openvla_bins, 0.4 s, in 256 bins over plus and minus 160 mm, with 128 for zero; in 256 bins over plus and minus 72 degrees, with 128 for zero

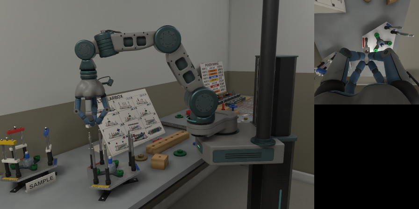R -242 61 922, 4 98 21, 8 21 -97, 18, tips 0 -18 154, 18 0 155, 0 18 155, -18 0 155. Base. Camera 492, -4 -98 -22

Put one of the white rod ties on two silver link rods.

127 134 130 128 128 128 4 128 128 128 128 128 128 128 128 128 128 128 128 128 128 128
